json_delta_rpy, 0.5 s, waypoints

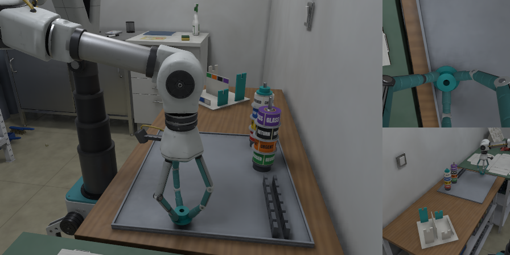R 512 -605 40, 0 0 -100, 57 82 0, 25, tips 0 -18 199, 16 10 199, -16 10 199. Base. Camera 604 -1086 466, -14 90 -42, 99 16 1

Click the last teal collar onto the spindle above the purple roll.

{"arm": {"position": {"x": 52.9, "y": 49.0, "z": 100.0}, "rotation": {"roll": 0.1, "pitch": -0.1, "yaw": 12.0}, "grip": 0.06, "thumb": {"thumb_x": 0.0, "thumb_y": 16.2, "thumb_z": -5.1}, "index": {"index_x": -19.7, "index_y": -13.0, "index_z": -8.0}, "middle": {"middle_x": 19.8, "middle_y": -12.9, "middle_z": -8.0}}, "base": {"forward": 0.1, "left": 0.0, "turn_left": 0.0}}
